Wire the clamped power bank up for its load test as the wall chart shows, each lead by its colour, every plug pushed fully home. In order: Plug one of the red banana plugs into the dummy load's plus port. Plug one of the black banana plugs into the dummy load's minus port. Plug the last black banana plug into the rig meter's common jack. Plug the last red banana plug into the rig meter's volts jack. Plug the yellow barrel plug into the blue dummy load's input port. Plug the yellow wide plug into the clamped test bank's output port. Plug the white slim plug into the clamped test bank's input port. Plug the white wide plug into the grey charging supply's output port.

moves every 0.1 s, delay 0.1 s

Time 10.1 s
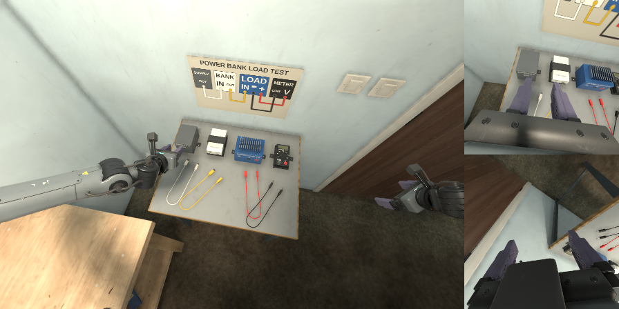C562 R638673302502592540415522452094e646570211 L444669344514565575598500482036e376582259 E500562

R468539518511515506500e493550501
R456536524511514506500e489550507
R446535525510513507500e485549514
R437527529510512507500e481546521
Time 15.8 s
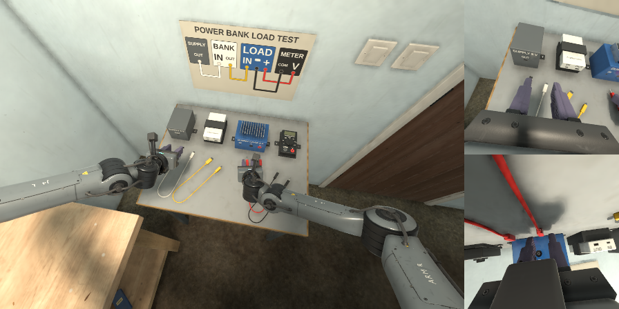C562 R516698344498563578400500497026e588623263 L444668344514565575598500482036e375582259 E500562

R500504501
hold
R500501501500500500474
hold
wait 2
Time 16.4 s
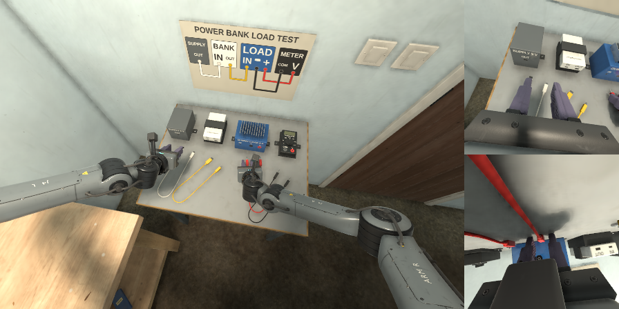C562 R516701345498563578400500497026e587624263 L444668344514565575598500482036e375582259 E500562

hold
hold
R500501500
hold
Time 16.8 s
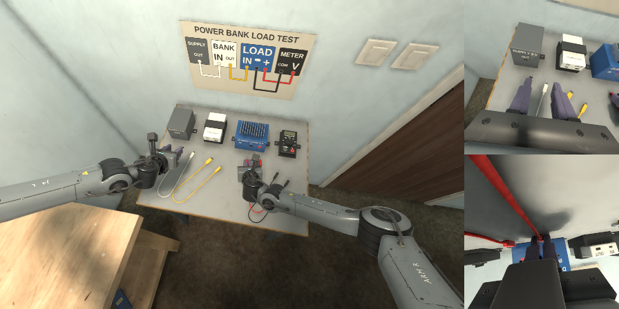C562 R516701345498562578400500497010e587624263 L444668344514565575598500482036e375582259 E500562

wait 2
R502496500
R505490499500502500500
R511482500500505500500
R516479501500508500500
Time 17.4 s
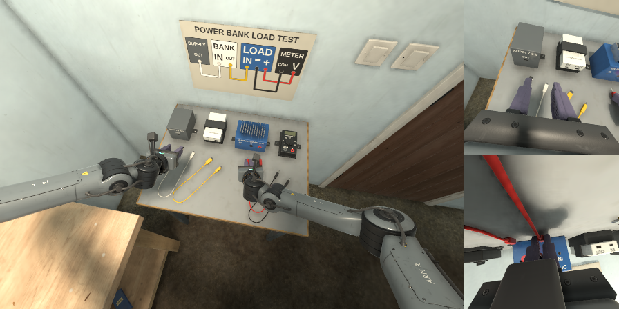C562 R517699345499562578400500498010e588623263 L444668344514565575598500482036e375582259 E500562

R521481504500511500500
R521487506500511500500
R515494510500508500500
R509499512500505500500
